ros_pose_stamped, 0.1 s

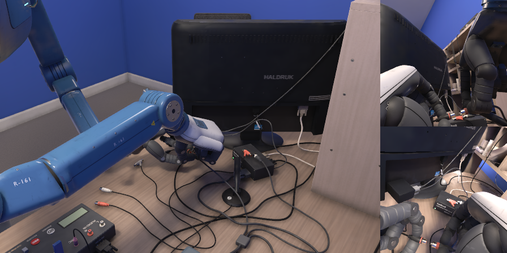R 612 -134 78, -5 25 -97, 96 27 2, 0, tips 25 53 154, 28 77 156, 9 64 89, -15 61 79, -31 59 72. L 605 -80 72, 85 -25 -46, -52 -35 -78, 0, tips 25 -55 153, 26 -78 156, 10 -64 89, -15 -61 80, -31 -59 72. Camera 480 -973 659, 12 87 -48, 99 -13 0
right_pose: {position: {x: 0.6115, y: -0.1339, z: 0.0782}, orientation: {x: -0.600, y: -0.790, z: -0.085, w: 0.093}}
right_gripper: {position: 0.0000}
right_thumb: {thumb_x: 0.0248, thumb_y: 0.0527, thumb_z: 0.1538}
right_index: {index_x: 0.0275, index_y: 0.0771, index_z: 0.1560}
right_middle: {middle_x: 0.0093, middle_y: 0.0637, middle_z: 0.0892}
right_ring: {ring_x: -0.0146, ring_y: 0.0611, ring_z: 0.0794}
right_little: {little_x: -0.0311, little_y: 0.0591, little_z: 0.0722}
left_pose: {position: {x: 0.6052, y: -0.0801, z: 0.0719}, orientation: {x: -0.666, y: 0.534, z: -0.480, w: 0.200}}
left_gripper: {position: 0.0000}
left_thumb: {thumb_x: 0.0254, thumb_y: -0.0545, thumb_z: 0.1535}
left_index: {index_x: 0.0262, index_y: -0.0775, index_z: 0.1558}
left_middle: {middle_x: 0.0095, middle_y: -0.0644, middle_z: 0.0886}
left_ring: {ring_x: -0.0147, ring_y: -0.0607, ring_z: 0.0795}
left_little: {little_x: -0.0313, little_y: -0.0591, little_z: 0.0724}

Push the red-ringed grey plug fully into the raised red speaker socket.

right_pose: {position: {x: 0.6113, y: -0.1311, z: 0.0789}, orientation: {x: -0.601, y: -0.792, z: -0.073, w: 0.076}}
right_thumb: {thumb_x: 0.0285, thumb_y: 0.0717, thumb_z: 0.1438}
right_index: {index_x: 0.0297, index_y: 0.0594, index_z: 0.1456}
right_middle: {middle_x: 0.0093, middle_y: 0.0631, middle_z: 0.0895}
right_ring: {ring_x: -0.0146, ring_y: 0.0609, ring_z: 0.0794}
right_little: {little_x: -0.0305, little_y: 0.0590, little_z: 0.0722}
left_pose: {position: {x: 0.6051, y: -0.0800, z: 0.0720}, orientation: {x: -0.666, y: 0.534, z: -0.480, w: 0.200}}
left_thumb: {thumb_x: 0.0287, thumb_y: -0.0719, thumb_z: 0.1453}
left_index: {index_x: 0.0306, index_y: -0.0588, index_z: 0.1449}
left_middle: {middle_x: 0.0095, middle_y: -0.0644, middle_z: 0.0885}
left_ring: {ring_x: -0.0142, ring_y: -0.0604, ring_z: 0.0795}
left_little: {little_x: -0.0306, little_y: -0.0591, little_z: 0.0726}
